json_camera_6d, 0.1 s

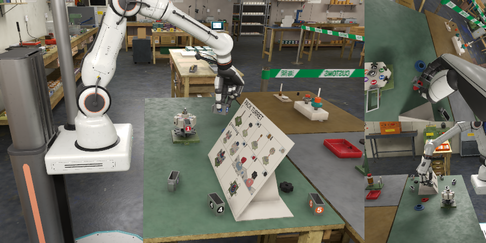R 179 -70 1343, -14 98 16, 54 -6 84, 25, tips 21 44 176, 34 89 178, 8 91 178, -14 60 79, -31 59 72. Base. Camera 1489, 1 -92 -38
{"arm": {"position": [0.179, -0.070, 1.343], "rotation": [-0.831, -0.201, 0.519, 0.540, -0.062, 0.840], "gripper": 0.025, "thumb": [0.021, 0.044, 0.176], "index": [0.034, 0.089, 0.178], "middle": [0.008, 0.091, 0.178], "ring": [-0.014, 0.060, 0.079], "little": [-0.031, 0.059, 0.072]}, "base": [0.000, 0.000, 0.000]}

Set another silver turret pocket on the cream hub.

{"arm": {"position": [0.122, -0.076, 1.354], "rotation": [-0.888, -0.181, 0.422, 0.443, -0.094, 0.892], "gripper": 0.010, "thumb": [0.025, 0.078, 0.163], "index": [0.031, 0.069, 0.171], "middle": [0.008, 0.074, 0.170], "ring": [-0.014, 0.061, 0.079], "little": [-0.031, 0.059, 0.072]}, "base": [0.000, 0.000, 0.000]}
